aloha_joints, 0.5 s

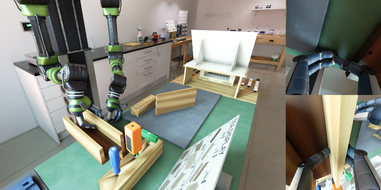R joints 7 -13 120 -18 -92 -91, 434 -245 114, 28 34 -90, 0 93 36, 12, tips 0 -15 145, 12 14 147, -12 14 147. L joints -41 -3 91 26 -56 138, 369 -83 0, 0 0 -100, 26 -97 0, 2, tips 0 10 129, 12 -9 131, -12 -9 130. Torso joints 727. Base. Camera 932 -538 534, -55 70 -46, 79 61 -1
[-0.717, -0.055, 1.595, 0.447, -0.979, 2.405, 0.01, 0.000, 0.010, 0.129, 0.012, -0.009, 0.131, -0.012, -0.009, 0.130, 0.115, -0.222, 2.095, -0.317, -1.600, -1.592, 0.10, 0.000, -0.015, 0.145, 0.012, 0.014, 0.147, -0.012, 0.014, 0.147, 0.727, 0.000, 0.000, 0.000]

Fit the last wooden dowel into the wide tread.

[-0.706, -0.065, 1.602, 0.502, -1.018, 2.300, 0.00, 0.000, 0.009, 0.129, 0.012, -0.008, 0.130, -0.012, -0.009, 0.130, 0.115, -0.221, 2.093, -0.315, -1.599, -1.591, 0.00, 0.000, -0.010, 0.144, 0.012, 0.009, 0.145, -0.012, 0.009, 0.145, 0.727, 0.000, 0.000, 0.000]
